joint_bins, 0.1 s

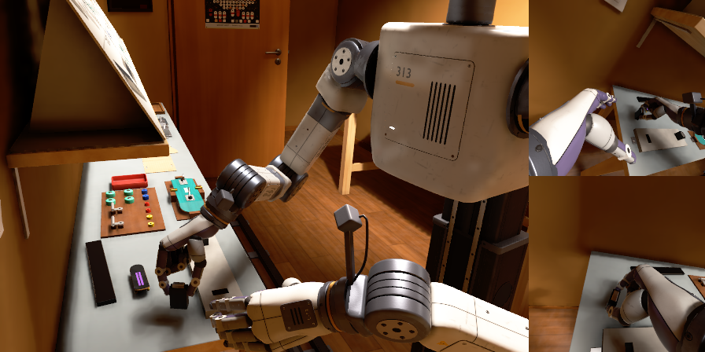R joints 11 29 -32 120 1 -83 79, 510 -168 868, 20 30 -93, 84 -55 1, 15, tips 15 26 124, 15 66 125, 7 45 63, -10 42 56, -22 42 51. L joints 9 29 -24 118 59 -52 50, 463 26 956, -16 -87 -47, -99 12 11, 96, tips 15 12 123, 21 -106 124, 4 -106 125, -13 -107 122, -28 -104 102. Torso joints 739. Base. Camera 735 486 1347, -49 -80 -36, -86 51 2

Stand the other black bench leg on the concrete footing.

120 140 132 137 141 137 121 0 128 128 128 128 128 128 128 128 128 128 128 128 128 128 128 128 128 128 128 128 128 128 255 128 128 128 128 128 128 128 128 128 128 128 128 128 128 128 128 128 128 128
